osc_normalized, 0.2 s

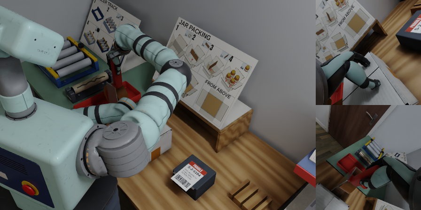R 512 85 306, -7 -9 -99, 42 90 -11, 16, tips 13 23 105, 18 51 105, 5 52 104. L 421 -108 127, 1 -1 -100, -91 42 -2, 53, tips 14 -8 104, 17 -72 105, 4 -73 105. Base. Camera -361 -507 1084, 67 31 -68, 43 -90 0

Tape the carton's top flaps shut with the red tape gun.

[0.001, 0.007, 0.001, -0.205, 0.089, 0.001, 0.97, 0.000, 0.000, 0.000, 0.000, 0.000, 0.000, 0.000, 0.000, 0.000, 0.001, 0.004, 0.000, 0.000, 0.000, 0.000, -0.33, 0.000, 0.000, 0.000, 0.000, 0.000, 0.000, 0.000, 0.000, 0.000, 0.000, 0.000, 0.000]
